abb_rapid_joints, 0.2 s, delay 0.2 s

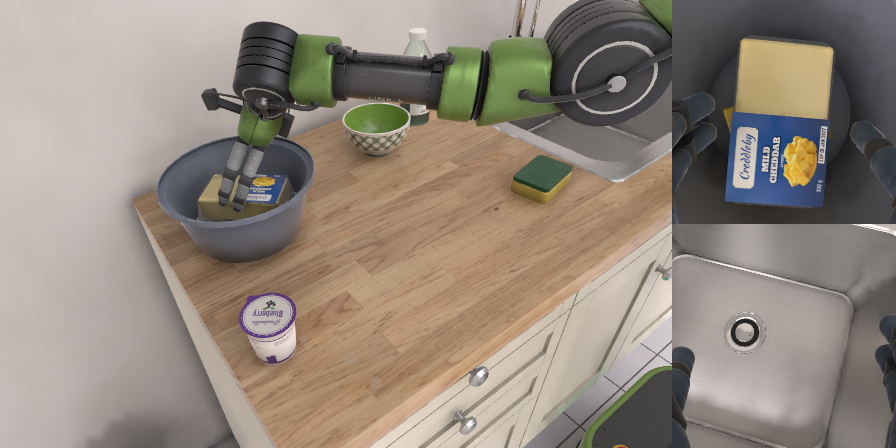R joints 15 9 106 52 -105 61, 588 -222 84, 54 16 -82, 34 -94 4, 126, tips 0 -75 146, 12 74 147, -12 74 147. L joints 44 50 45 41 -73 78, 670 701 102, 29 31 -91, 73 -69 0, 96, tips 0 57 145, 12 -56 147, -12 -56 147. Torso joints 693. Camera 69 901 500, 66 -40 -64, -56 -83 -7
T_ROB_R: MoveAbsJ [14.5,8.7,106.3,51.6,-105.5,61.2], vmax, fine, tool0;
T_ROB_R: g_MoveTo 126.1;
T_ROB_R: Set_thumb [0.0,-74.8,145.6];
T_ROB_R: Set_index [11.5,73.6,146.7];
T_ROB_R: Set_middle [-11.5,73.6,146.7];
T_ROB_L: MoveAbsJ [44.2,50.3,44.6,41.2,-72.9,78.4], vmax, fine, tool0;
T_ROB_L: g_MoveTo 96.0;
T_ROB_L: Set_thumb [0.0,57.0,145.1];
T_ROB_L: Set_index [11.5,-56.0,146.8];
T_ROB_L: Set_middle [-11.5,-56.3,146.7];
Set_torso [693.5];

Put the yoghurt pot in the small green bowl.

T_ROB_R: MoveAbsJ [14.5,8.7,106.4,51.6,-105.5,61.2], vmax, fine, tool0;
T_ROB_L: MoveAbsJ [49.9,44.3,64.1,40.9,-87.6,82.0], vmax, fine, tool0;
T_ROB_L: g_MoveTo 95.7;
T_ROB_L: Set_thumb [0.0,57.5,145.1];
T_ROB_L: Set_middle [-11.5,-56.0,146.7];
